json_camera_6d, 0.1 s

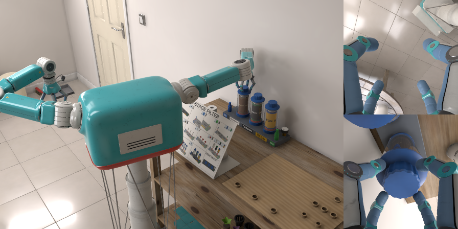R 429 -158 2226, 5 85 52, -86 -23 45, 58, tips 0 -35 123, 35 0 123, 0 36 123, -36 0 123. L -585 -50 1897, 4 85 52, 95 -19 23, 80, tips 0 46 123, 47 0 123, 0 -47 123, -46 0 123. Base. Camera 1259, -5 -85 -52
{"right": {"position": [0.429, -0.158, 2.226], "rotation": [-0.503, 0.470, -0.726, -0.863, -0.228, 0.450], "gripper": 0.058, "thumb": [0.000, -0.035, 0.123], "index": [0.035, 0.000, 0.123], "middle": [0.000, 0.036, 0.123], "ring": [-0.036, 0.000, 0.123]}, "left": {"position": [-0.585, -0.050, 1.897], "rotation": [-0.294, -0.487, 0.822, 0.955, -0.189, 0.229], "gripper": 0.080, "thumb": [0.000, 0.046, 0.123], "index": [0.047, 0.000, 0.123], "middle": [0.000, -0.047, 0.123], "ring": [-0.046, 0.000, 0.123]}, "base": [0.000, 0.000, 0.000]}

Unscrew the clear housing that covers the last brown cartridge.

{"right": {"position": [0.430, -0.157, 2.226], "rotation": [-0.794, 0.349, -0.498, -0.606, -0.388, 0.695], "gripper": 0.057, "thumb": [0.000, -0.035, 0.123], "index": [0.036, 0.000, 0.123], "middle": [0.000, 0.035, 0.123], "ring": [-0.036, 0.000, 0.123]}, "left": {"position": [-0.585, -0.050, 1.897], "rotation": [-0.294, -0.487, 0.822, 0.955, -0.189, 0.229], "gripper": 0.080, "thumb": [0.000, 0.046, 0.123], "index": [0.047, 0.000, 0.123], "middle": [0.000, -0.047, 0.123], "ring": [-0.046, 0.000, 0.123]}, "base": [0.000, 0.000, 0.000]}
